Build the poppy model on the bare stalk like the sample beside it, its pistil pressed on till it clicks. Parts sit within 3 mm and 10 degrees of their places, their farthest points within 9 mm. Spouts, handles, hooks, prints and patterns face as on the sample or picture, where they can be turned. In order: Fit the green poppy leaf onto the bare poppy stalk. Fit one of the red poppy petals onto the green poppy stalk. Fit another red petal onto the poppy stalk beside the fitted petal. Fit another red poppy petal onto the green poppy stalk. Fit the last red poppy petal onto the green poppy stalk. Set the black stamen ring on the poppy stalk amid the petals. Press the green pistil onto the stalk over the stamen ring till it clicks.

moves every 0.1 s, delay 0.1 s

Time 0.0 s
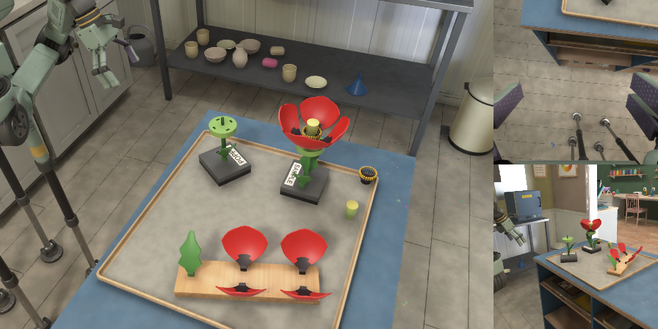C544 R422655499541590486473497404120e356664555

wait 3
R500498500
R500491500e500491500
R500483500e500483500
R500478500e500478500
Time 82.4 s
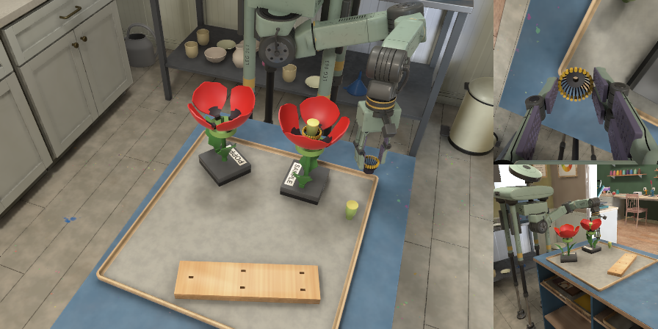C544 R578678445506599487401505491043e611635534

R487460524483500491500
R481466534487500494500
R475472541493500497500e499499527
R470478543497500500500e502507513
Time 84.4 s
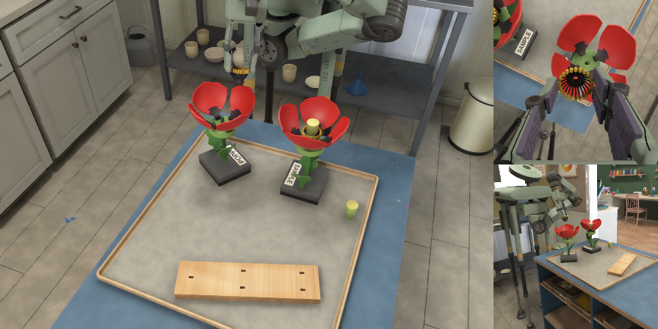C544 R495629465490595472401486490043e577613492

R479532476518500494500
R488539485516500495500
R495537492513500496500
R499524497507500498500
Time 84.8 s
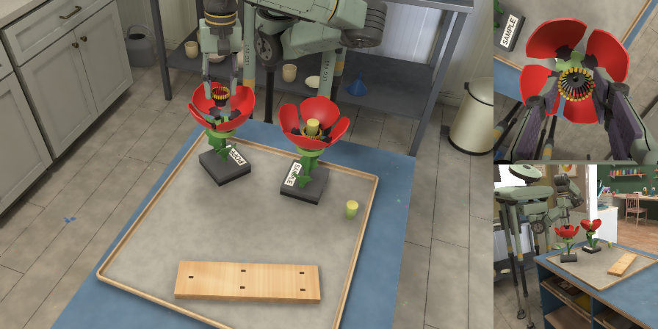C544 R487642456498600496401497488043e568616483

hold
R501501500500500500500
hold
R501500500
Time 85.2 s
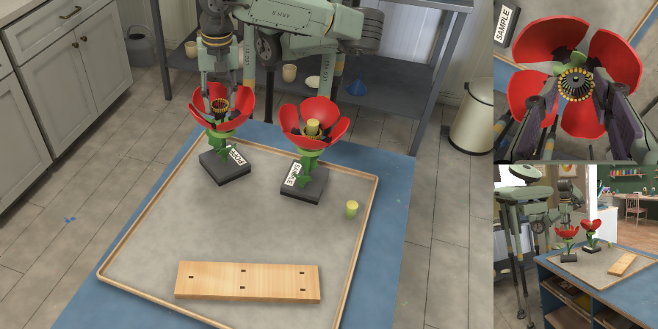C544 R487646456499600500401499488043e567617482

R502499502499500500500
R503498504498500499500
hold
R501500502
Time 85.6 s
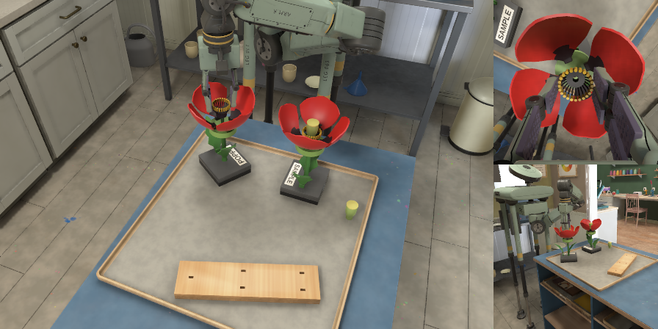C544 R487645456499600499401499488043e568617482

hold
R500500500
hold
R500504500
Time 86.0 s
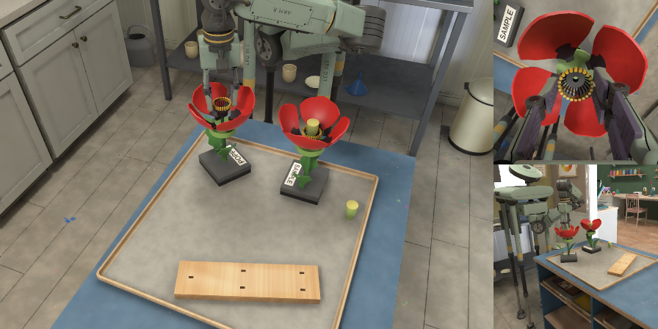C544 R488645457500600498401500488043e568616483

R500507500
R500508500
R500507500
R500509500
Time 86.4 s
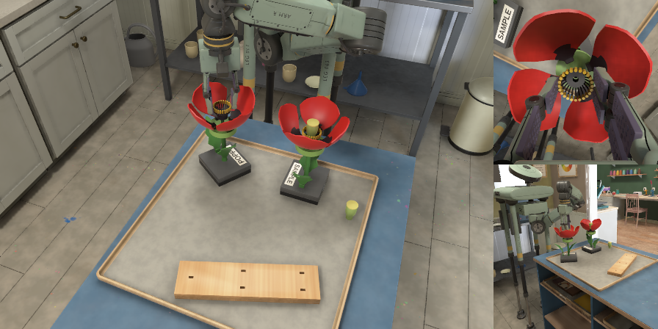C544 R488648457500600498401500488043e569617482

R500511500
R500511500
R500510500
R500507500
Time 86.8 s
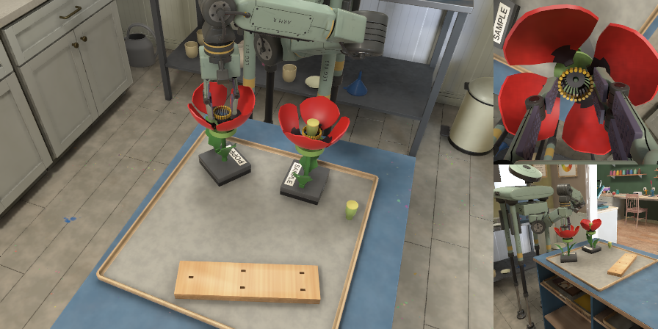C544 R488653457500600498401500488043e570619482

hold
hold
hold
R500500500501500500507
hold
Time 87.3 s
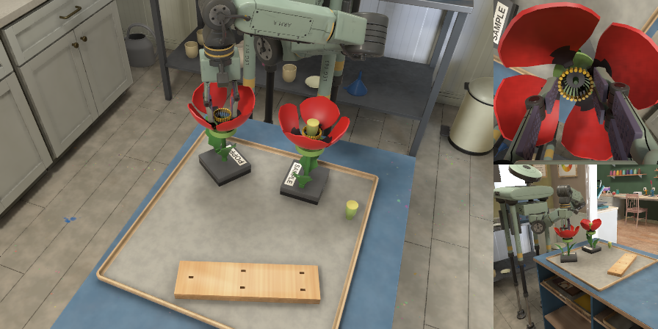C544 R488653457500600498401500488043e570620482

hold
hold
hold
hold
R502483501495500502500
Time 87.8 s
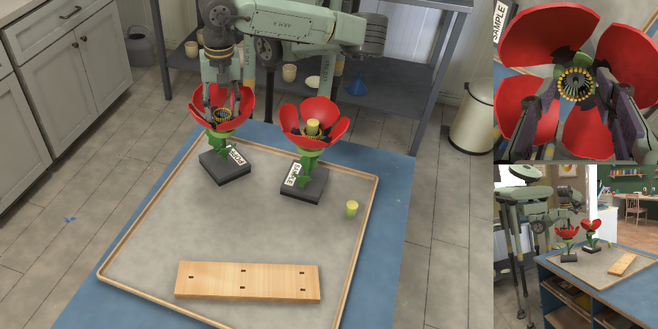C544 R488653457500600499401500488050e570620482

R505467504489501504500
R512461510485502505500e519492520
R519468514483504505490
R525478516482505505500
